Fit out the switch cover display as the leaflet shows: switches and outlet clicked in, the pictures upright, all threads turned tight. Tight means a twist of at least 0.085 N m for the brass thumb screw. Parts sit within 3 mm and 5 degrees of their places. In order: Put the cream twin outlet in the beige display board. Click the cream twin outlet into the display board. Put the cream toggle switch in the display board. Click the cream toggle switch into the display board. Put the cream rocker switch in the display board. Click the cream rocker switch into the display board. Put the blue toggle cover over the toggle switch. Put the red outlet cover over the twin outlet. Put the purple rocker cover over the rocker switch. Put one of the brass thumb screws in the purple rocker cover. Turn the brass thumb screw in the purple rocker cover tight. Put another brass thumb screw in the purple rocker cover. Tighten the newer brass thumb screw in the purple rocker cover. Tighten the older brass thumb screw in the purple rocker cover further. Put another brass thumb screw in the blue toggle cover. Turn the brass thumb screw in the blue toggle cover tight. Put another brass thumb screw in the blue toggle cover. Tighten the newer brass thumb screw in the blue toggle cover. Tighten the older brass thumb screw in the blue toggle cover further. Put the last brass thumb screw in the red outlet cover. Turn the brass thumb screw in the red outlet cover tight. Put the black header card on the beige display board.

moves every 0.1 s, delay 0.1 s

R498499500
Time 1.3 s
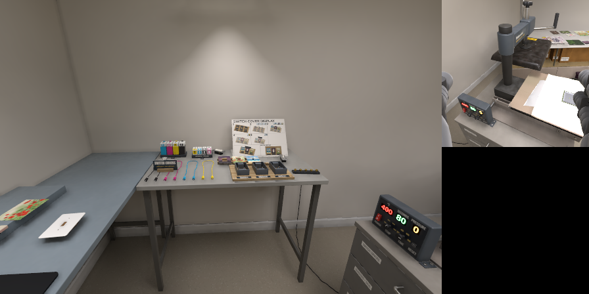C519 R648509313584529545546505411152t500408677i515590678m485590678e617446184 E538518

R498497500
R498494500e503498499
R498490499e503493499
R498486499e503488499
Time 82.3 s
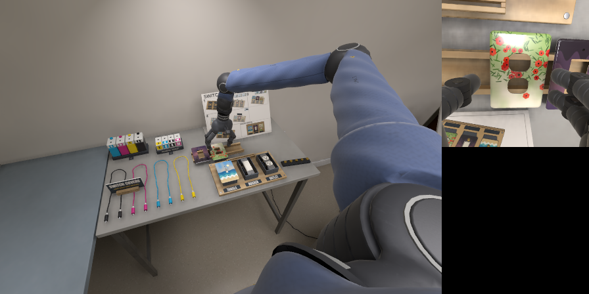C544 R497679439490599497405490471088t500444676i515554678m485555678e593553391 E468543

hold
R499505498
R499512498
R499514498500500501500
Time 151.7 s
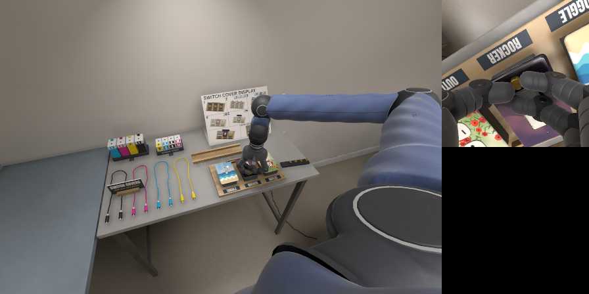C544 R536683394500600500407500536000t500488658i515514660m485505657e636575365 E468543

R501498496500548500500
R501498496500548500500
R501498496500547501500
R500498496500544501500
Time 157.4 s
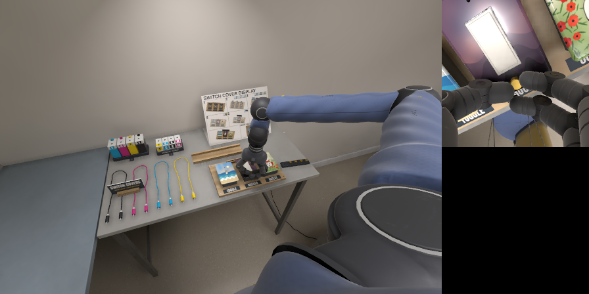C544 R535683390500600500593500464000t500487658i515513660m485504657e636573365 E468543

R498499501500548500500
R498499501499548500500
R499498501499548500500
R499498502500548500500
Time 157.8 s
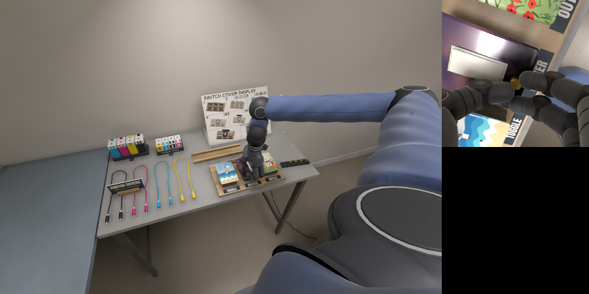C544 R534683391500600500547500411000t500487658i515513661m485504657e635574366 E468543

R500499502500548500500e500498500
R500498501500548500500
R501498501500547500500
R501499501500547500500
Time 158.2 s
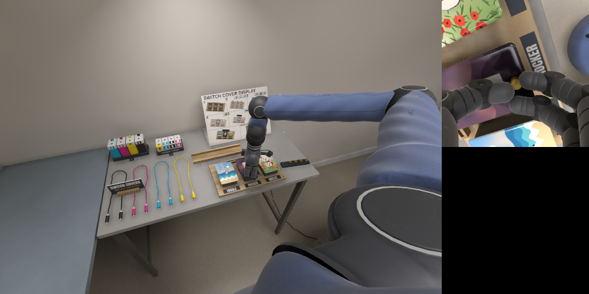C544 R534683393500600500476500403000t500487658i515513661m485504657e634574367 E468543

R502498501500548500500
R502498500500548500500
R502498500500548500500
R503498499500548501500e503496497
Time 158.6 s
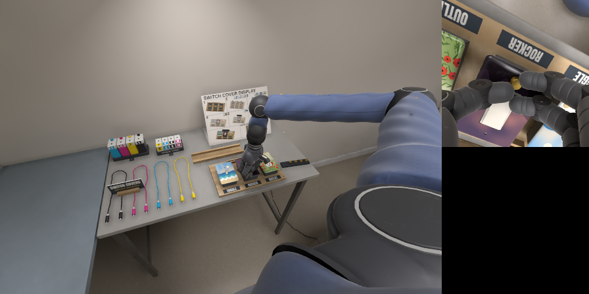C544 R534683394500600500418500442000t500487658i515513661m485504657e634575366 E468543

R503498499500548501500
R503498498500547500500
R503498498500547500500
R502498497500548500500
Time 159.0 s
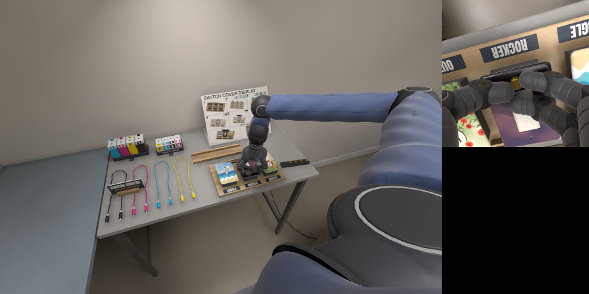C544 R536683394500600500400500510000t500487658i515513661m485504657e636574365 E468543

R502498497500548500500
R502498496499548500500
R501498496500548500500
R501498496500547500500e503497498
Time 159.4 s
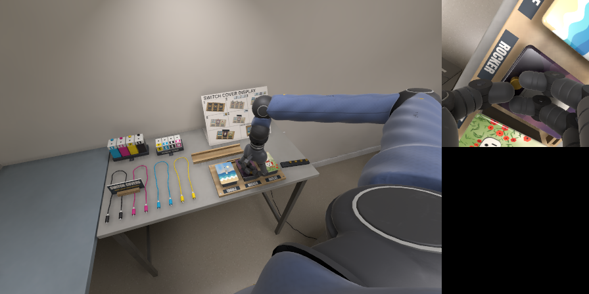C544 R537683394500600500425500567000t500487658i515513661m485504657e637575364 E468543

R500498496500544500500i500492495
R500498496500536500500
R500498497500525500500
R500498498500512500500
